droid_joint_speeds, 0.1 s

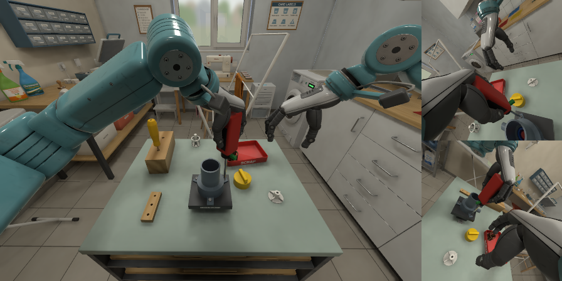R joints 116 55 -80 99 113 -74 -18, 513 -200 1065, 0 0 -100, 43 90 0, 66, tips 15 7 125, 24 88 126, 7 87 125. L joints 103 15 -61 101 71 -86 37, 499 -44 1078, 5 -5 -100, -70 71 -6, 36, tips 14 -19 124, 23 -70 125, 7 -71 125. Torso joints 214. Base. Head 0 35. Camera 194 0 1285, 82 0 -57, 0 -100 0

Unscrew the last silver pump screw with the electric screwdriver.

[0.00, 0.00, 0.00, 0.00, 0.00, 0.00, 0.00, 0.32, 0.000, 0.000, 0.000, 0.000, 0.000, 0.000, 0.000, 0.000, 0.000, 0.00, 0.00, 0.00, 0.00, 0.00, 0.00, 0.00, 0.78, 0.000, 0.000, 0.000, 0.000, 0.000, 0.000, 0.000, 0.000, 0.000, 0.000, 0.000, 0.000, 0.00, 0.00, 0.00]
